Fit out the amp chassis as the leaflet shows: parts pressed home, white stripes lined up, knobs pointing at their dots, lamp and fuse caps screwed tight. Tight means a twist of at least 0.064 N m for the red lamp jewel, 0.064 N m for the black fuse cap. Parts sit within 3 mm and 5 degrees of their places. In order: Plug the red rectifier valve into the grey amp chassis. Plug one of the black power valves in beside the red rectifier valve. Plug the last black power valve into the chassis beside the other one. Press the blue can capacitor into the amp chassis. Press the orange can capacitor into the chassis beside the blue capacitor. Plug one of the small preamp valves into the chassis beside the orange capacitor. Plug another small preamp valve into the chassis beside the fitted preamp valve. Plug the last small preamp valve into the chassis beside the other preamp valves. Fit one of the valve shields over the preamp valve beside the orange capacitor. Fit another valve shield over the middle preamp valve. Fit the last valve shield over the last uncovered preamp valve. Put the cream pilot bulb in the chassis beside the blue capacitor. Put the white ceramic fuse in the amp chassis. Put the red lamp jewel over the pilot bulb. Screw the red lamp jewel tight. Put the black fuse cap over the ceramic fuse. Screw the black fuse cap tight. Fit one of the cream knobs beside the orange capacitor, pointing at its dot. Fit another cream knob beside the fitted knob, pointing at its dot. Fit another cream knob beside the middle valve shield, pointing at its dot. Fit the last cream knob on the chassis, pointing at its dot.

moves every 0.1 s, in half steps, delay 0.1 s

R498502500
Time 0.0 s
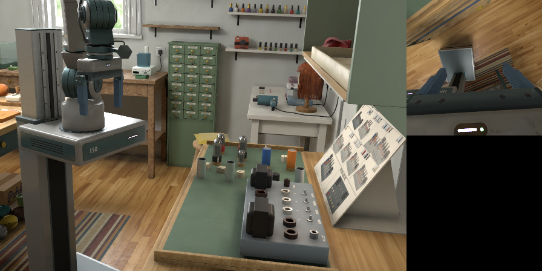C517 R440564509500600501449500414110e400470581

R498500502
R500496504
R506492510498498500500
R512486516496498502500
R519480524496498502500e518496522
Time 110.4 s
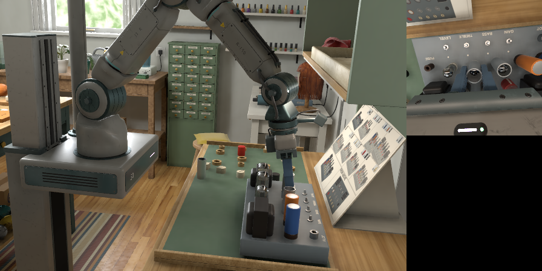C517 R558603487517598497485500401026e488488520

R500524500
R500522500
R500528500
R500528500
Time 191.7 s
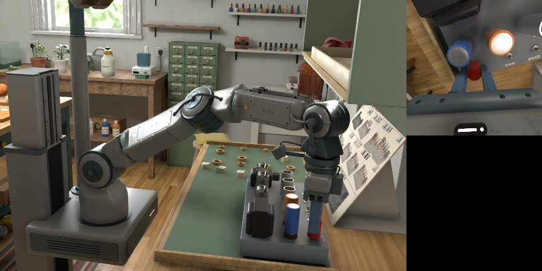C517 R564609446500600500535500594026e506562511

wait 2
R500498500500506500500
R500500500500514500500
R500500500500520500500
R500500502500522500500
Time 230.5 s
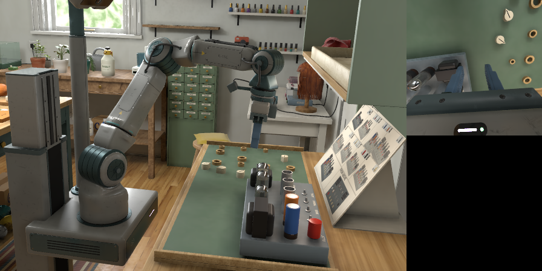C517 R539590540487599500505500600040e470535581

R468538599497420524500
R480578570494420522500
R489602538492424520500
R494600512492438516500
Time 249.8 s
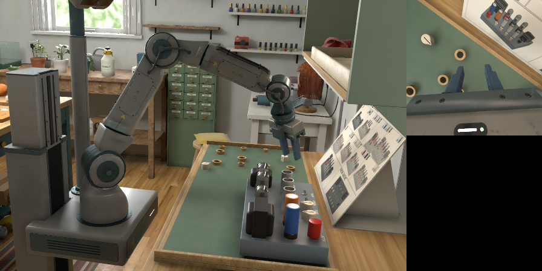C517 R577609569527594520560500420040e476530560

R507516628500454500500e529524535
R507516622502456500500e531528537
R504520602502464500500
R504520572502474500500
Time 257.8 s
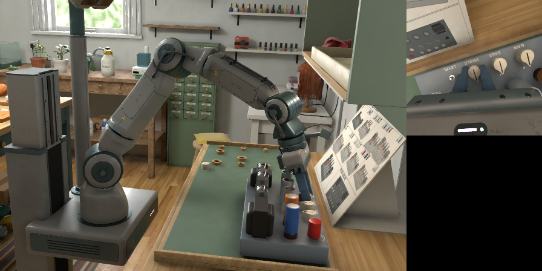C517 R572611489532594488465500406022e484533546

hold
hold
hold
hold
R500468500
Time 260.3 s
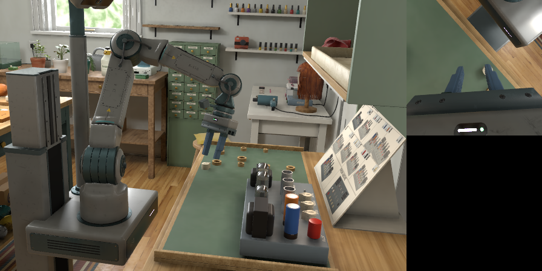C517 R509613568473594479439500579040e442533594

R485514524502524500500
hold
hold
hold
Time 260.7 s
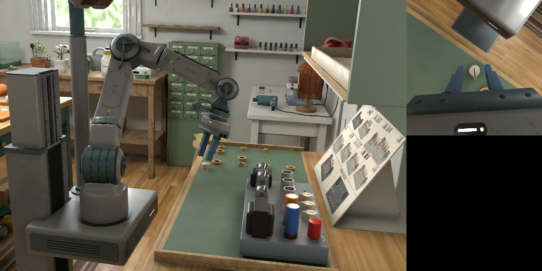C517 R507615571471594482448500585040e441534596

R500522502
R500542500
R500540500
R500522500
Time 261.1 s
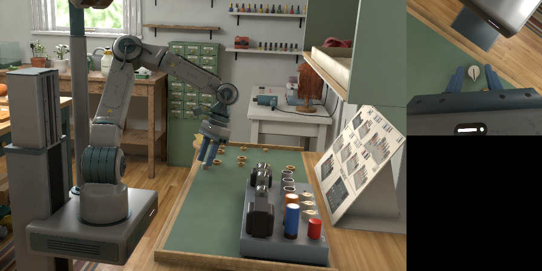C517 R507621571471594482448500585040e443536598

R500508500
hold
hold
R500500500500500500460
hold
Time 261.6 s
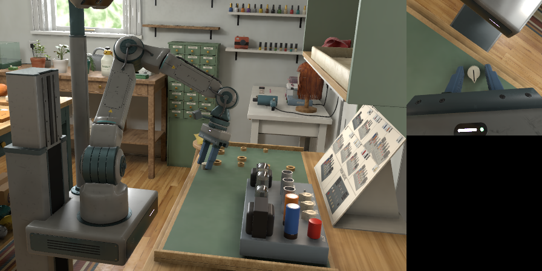C517 R507622571471594482448500585040e443536598

hold
hold
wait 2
R506470494500484500500
R514440484500464500500
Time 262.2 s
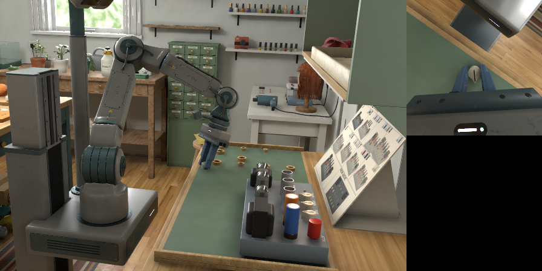C517 R507622571471594482447500585023e443536597

R531422461500446500500
R551422441500432500500
R568432424498426500500
R576444416498424498500
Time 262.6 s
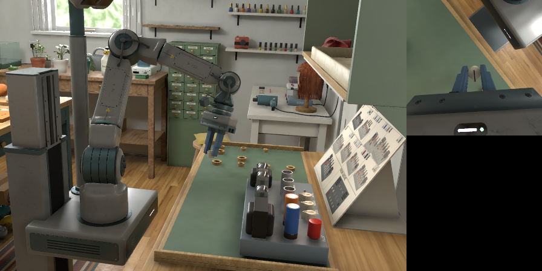C517 R515606562480594472418499557023e442528585

R582458412500424498500
R584466410500424498500
R586470410500424498500
R586472412498424498500
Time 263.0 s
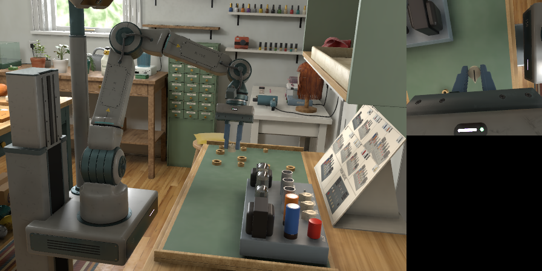C517 R531598544498594466400500506023e448523570

R586472412498424498500
R586474414498424498500
R586476414500424498500
R586478414500424498500
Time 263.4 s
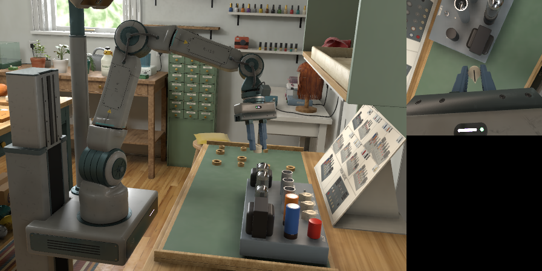C517 R549592526515594469411500454023e456522561

R586486414500424498500
R584500416500424498500
R576530422500424498500
R567556434500426498500
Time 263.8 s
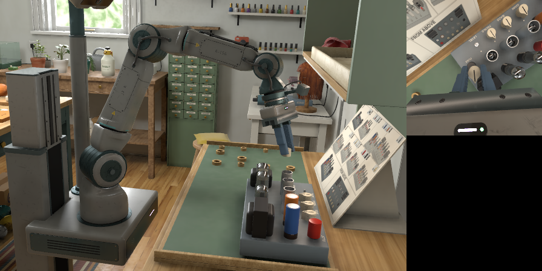C517 R566590509529594482448500415023e470526552

R543572461500440498500
R522570484500458500500
R506544500500478500500
hold
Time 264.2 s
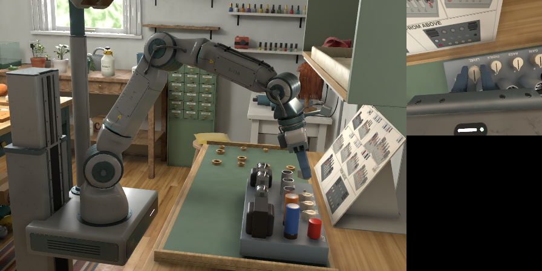C517 R573603501533594494484500401023e478529546

R500504502
hold
hold
hold
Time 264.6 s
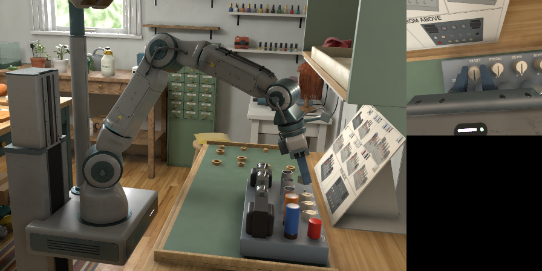C517 R574604501534594495485500401023e478529546

R498508500
R498518500
R500522500
R500520500
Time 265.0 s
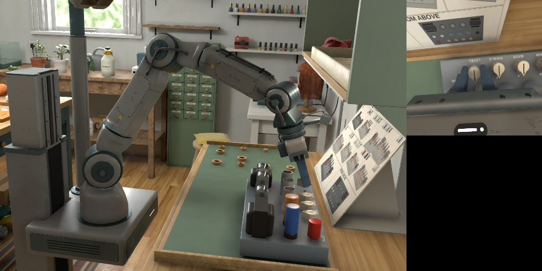C517 R573607501533594495485500401023e479530546

R500518498
R500516498
R500518500
R498520502
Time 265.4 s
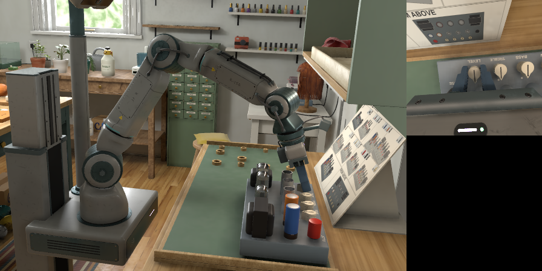C517 R574611501534594495485500401023e480530545

R498518502
R498524500
Re510508506
R498524502
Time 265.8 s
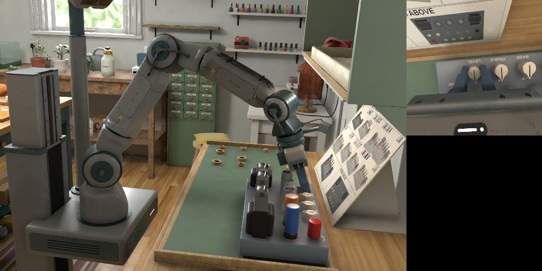C517 R574611501535593494485500401023e480530546

hold
hold
R498514502
R498508502
R498502502
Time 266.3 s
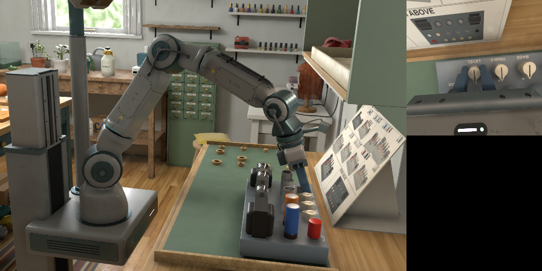C517 R574611501535594494485500401023e480531546

R498498502
hold
hold
R498484502
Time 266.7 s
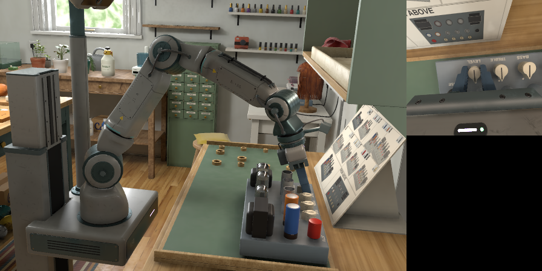C517 R574611501534594495485500401023e480531546

R498472502
R498460502
R496460502
R500484500
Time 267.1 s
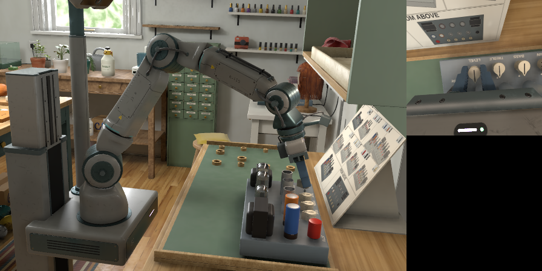C517 R573605501534594495485500401023e478530546

hold
hold
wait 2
R500508498500498500500
R502514498
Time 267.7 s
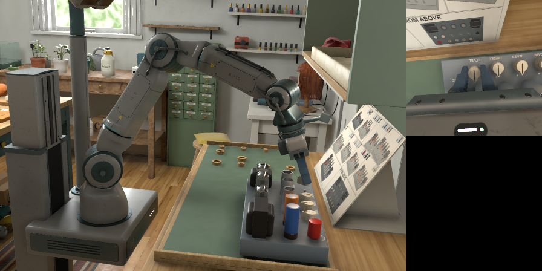C517 R573605501534594495485500401023e478530546

R502520498
R500520500
R498518502
R500516500
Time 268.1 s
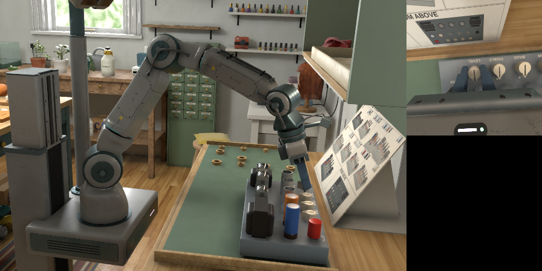C517 R573609501533594495486500401023e479530546

R500518500
R500520500
R500518500
R500524500
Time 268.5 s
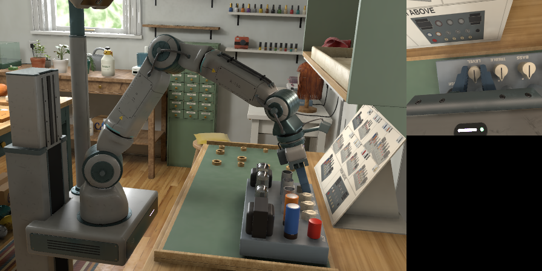C517 R574611501534594495486500401023e480530546

hold
hold
R498514500
R498506500
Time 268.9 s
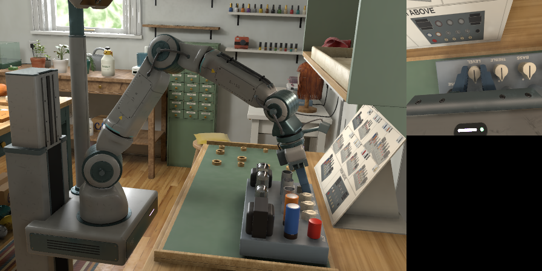C517 R574611501535594495486500401023e480530545

R498502500
R498498500
hold
R498496500
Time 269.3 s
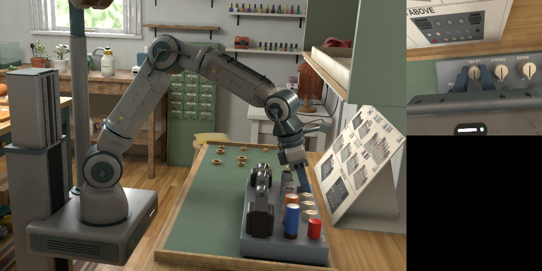C517 R574611501534594495486500401023e480531546

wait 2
R498484500
R498472500
R498460500
R498462500
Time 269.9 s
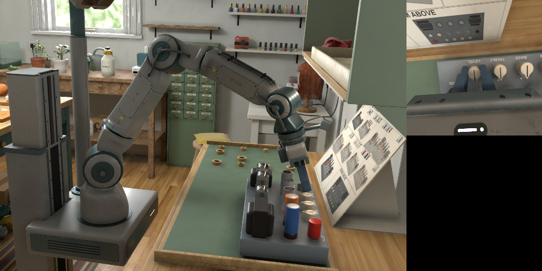C517 R573606501534594495486500401023e479530545

R500484500
hold
hold
hold
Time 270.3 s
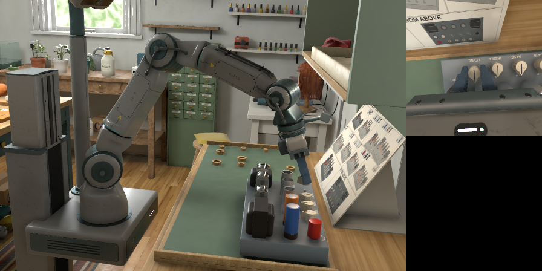C517 R573604501534594495486500401023e478529545

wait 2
R502508500
R502516500500502500500
R500520500
R498520502
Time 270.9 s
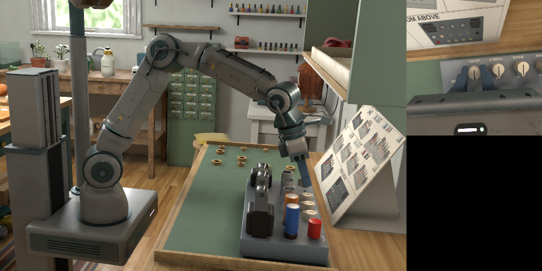C517 R574607501533594495485500401023e479530546

R500518500
R500518500
R500518500
R500518500
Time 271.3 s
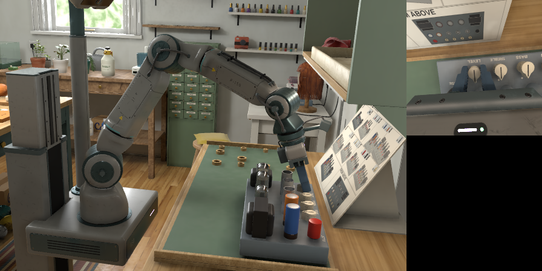C517 R574611501534594494485500401023e480530545

R500518500e508504506
R500524500e510506506
hold
R498524502
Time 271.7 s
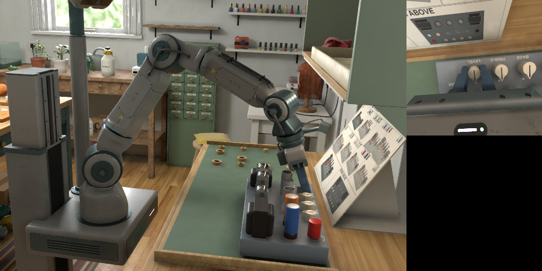C517 R574611501535593494485500401023e480531546

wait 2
R498514502
R498508502
R498502502
R498498502
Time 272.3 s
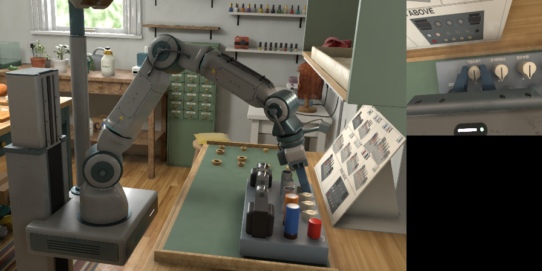C517 R574611501534594494485500401023e480531546

hold
hold
R498496502502500500510
hold
hold
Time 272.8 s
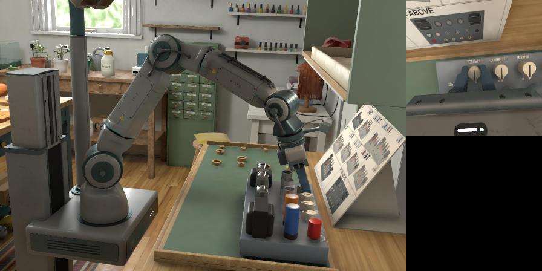C517 R574611501534594495485500401033e480530546

hold
hold
hold
R500474500
R496446498
